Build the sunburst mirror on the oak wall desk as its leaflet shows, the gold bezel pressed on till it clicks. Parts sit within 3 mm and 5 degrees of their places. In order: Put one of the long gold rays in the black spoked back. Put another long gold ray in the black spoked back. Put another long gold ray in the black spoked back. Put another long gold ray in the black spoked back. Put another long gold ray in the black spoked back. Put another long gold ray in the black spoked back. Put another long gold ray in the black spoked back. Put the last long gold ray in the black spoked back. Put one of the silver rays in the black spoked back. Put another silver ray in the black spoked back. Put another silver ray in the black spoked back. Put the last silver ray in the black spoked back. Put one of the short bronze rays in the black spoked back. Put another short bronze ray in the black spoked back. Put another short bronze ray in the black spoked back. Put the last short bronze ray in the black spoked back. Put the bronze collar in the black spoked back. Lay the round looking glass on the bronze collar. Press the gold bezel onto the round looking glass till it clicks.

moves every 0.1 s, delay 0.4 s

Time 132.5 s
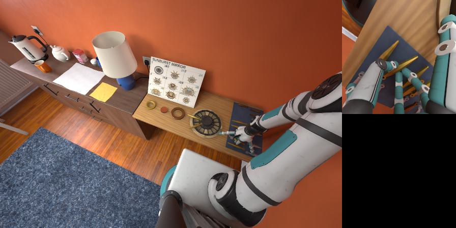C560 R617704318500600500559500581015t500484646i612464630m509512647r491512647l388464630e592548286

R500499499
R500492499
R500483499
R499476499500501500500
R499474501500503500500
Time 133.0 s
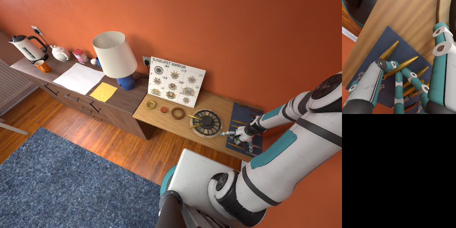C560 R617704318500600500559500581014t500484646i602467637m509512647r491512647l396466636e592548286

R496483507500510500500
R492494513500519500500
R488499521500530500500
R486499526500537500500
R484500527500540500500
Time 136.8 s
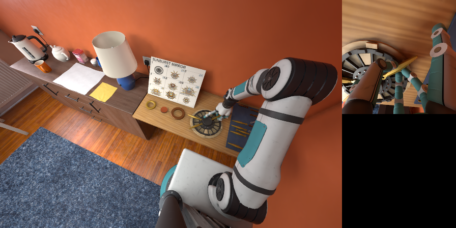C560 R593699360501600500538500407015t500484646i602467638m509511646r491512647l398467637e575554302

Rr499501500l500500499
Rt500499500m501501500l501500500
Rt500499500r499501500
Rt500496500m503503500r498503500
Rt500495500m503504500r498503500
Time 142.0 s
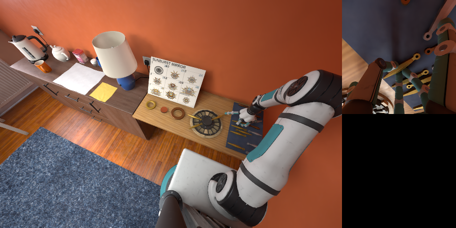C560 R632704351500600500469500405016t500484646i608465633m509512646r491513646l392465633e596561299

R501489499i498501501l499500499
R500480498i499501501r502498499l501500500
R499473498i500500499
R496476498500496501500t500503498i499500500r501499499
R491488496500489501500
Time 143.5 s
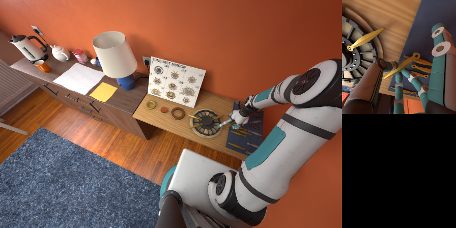C560 R609693341500600500561500421015t500485646i601467638m509512646r491513646l399467638e584547290

R466501484500456501500
R472504487500465501500
R481505491500476501500
R490504494499487500500
R497502496500494500500
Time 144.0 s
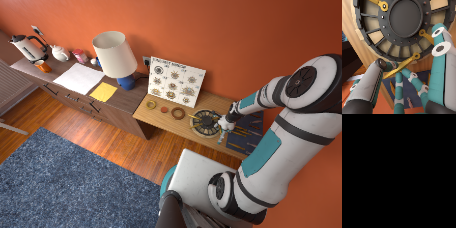C560 R587693332500600500600500506015t500485646i601467638m509512646r491513646l399467638e573541286

R500501498
hold
R500499499
hold
hold
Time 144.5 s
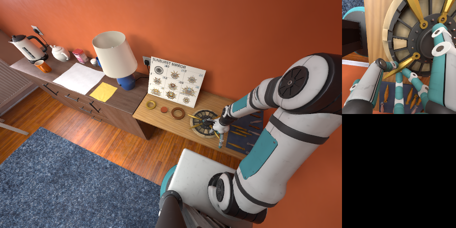C560 R580695328500600500593500538015t500485646i601467638m509512646r491513646l399467638e569541286

hold
Rm500498500r500498500
R501498499
hold
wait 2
R501502498500502500500
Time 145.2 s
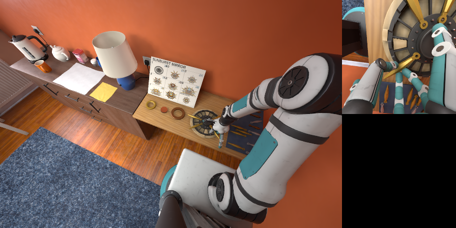C560 R580696328500600500593500538015t500485646i601467638m509512646r491513646l399467638e569541286

R501504498499504500500
R501505498499504500500
R500506499
R500505499500501500500
R501503498
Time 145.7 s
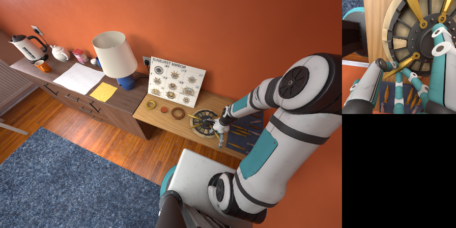C560 R580696328500600500593500536016t500485646i601467638m509513647r491513647l399467638e569541287

hold
hold
R500500499
hold
Rr501499499
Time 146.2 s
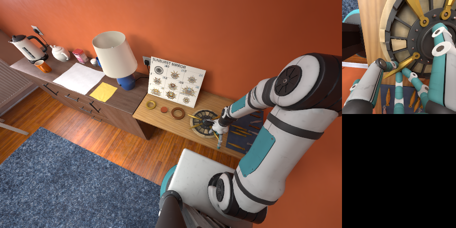C560 R580699328500600499595501533015t500485646i602467638m509512646r491513647l399467638e570543289

Rt500501500m500499500r501500500
Rt500499500m501500500r500501500
Rm501501500r499501500
Rt500499500
Rt500499500m502502500r498501500
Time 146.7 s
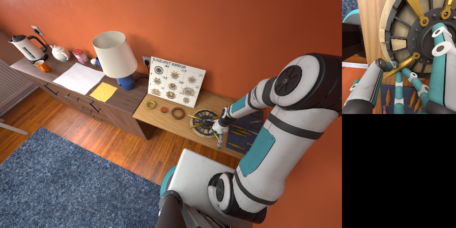C560 R580699328500600499595501532015t500485646i602467638m509512646r491513647l399467638e570543289

Rt500497500m503503500r498502500
Rm503504501r498502500
Rm502502501
hold
hold
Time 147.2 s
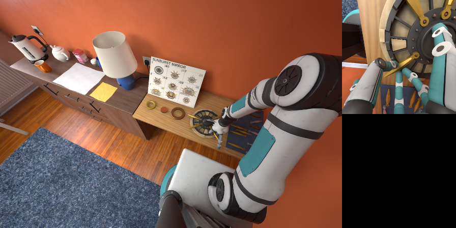C560 R580699328500600499595501532017t500483646i602467638m510513646r490514647l399467638e570543289

hold
R500495498
R501490498500499500500
R507487494500495500500i503499498r499501500l497499498
R516487489500490500500i507498495m500501500l493498495
R531491481500480500500i508498494l492498494
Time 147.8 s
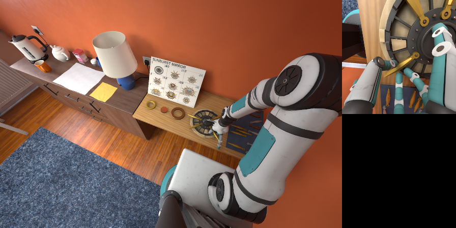C560 R580699328500600499595501532024t500481646i602467638m513516647r488516647l399467638e570543289

R543496473500472500500t500499501i507498494l492498494
R547502470500469500500i505498496l494498495
R547507470501468500500r500499500
R544510471500469500500i502499498
R535511476500476499500
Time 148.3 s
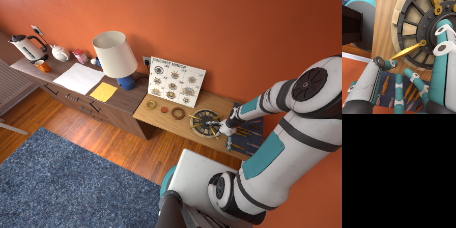C560 R588693324500600499587501549025t500481646i607465634m512516647r488517647l394465634e573539282

R524509484500484499500
R512504492500492499500
hold
hold
hold
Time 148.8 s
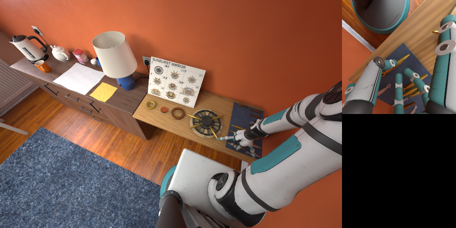C560 R612698308499600500546500589025t500480647i612463630m513516647r488516647l388463629e586541278

hold
R500500499
R501503499
R501507499
R501509499
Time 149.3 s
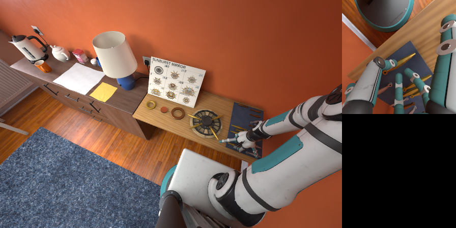C560 R614698307500600500542500591025t500480647i612463629m513516647r488516647l388463629e588542278

R500510499
R500508499
R500505499
R500502499
hold
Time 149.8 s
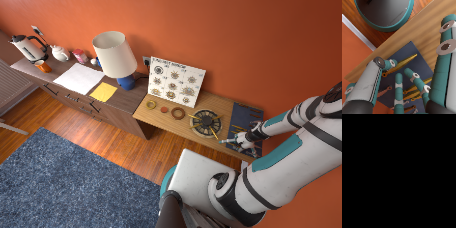C560 R614702307500600500542500591025t500480647i612463629m513516647r488516647l388463629e590543280

Rm499500500
hold
Rt500502500m498499500r502499500
Rt500506500m496496500r503496500
hold
Rt500504499m498497499
Rt500506497i498501502m498496498r503496498l502501502
Ri497501503l505502504
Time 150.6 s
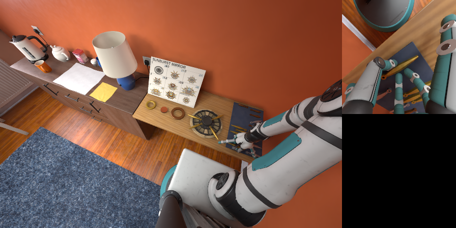C560 R614704307500600500542500591024t500480647i612463629m512516647r488516647l388463629e592545281

Ri496501504l506502505
Ri495502504r502498499l506502505
Ri494502505l505502504
Ri494502505l505502504
hold
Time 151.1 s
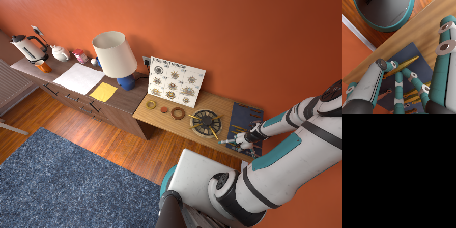C560 R614704307500600500542500591015t500484647i611464631m509513646r491512646l391464632e592545282

R500499500i496501503
R500493500
R500485499
R500477499
R498474501500501500500
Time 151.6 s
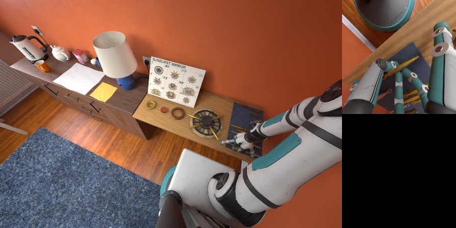C560 R614704307500600500542500591015t500484647i604466637m509513646r491512647l397467637e592545282

R494482509500506500500
R490493520500513500500
R483499535500523500500
R476500547500532500500
R472499552500535500500
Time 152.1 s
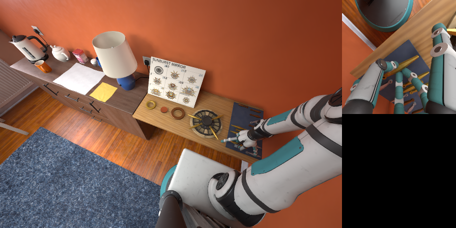C560 R614694308500600500544500590015t500485647i602467638m509513646r491513647l398467638e586540276

R472499553500535501500
R472499554501536501500
R472499555501538500500
R471499556501538500500
R470500556501538501500t500503499m498497499r501496498
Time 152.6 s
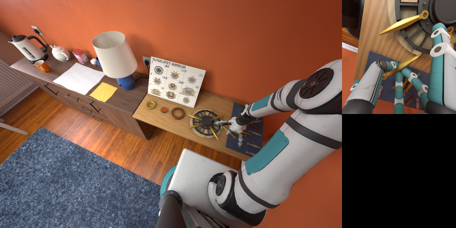C560 R602693331501600499583500556015t500485646i602467638m509513646r491513647l398467638e580542284

R473502551501535501500
R478504543501529500500
R486504528501520500500
R493504514501511500500
R498502505
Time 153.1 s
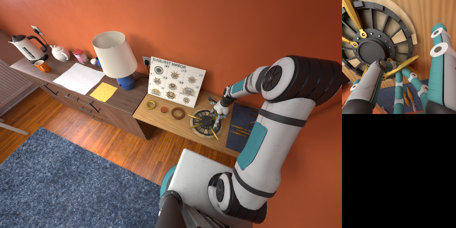C560 R586693362500600499599500487015t500484647i602467638m509513647r491512647l398467638e572550299

R499500501501501501500
R500499499
hold
hold
R501500498501499499500
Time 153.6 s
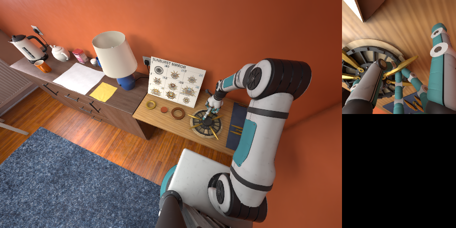C560 R580696373500600499592500462015t500484647i602467638m508512647r491512646l398467638e569557306

R501502498502498499500r502498499
R500503498502498500500
R500504499
R501504499501499499500
R501502499
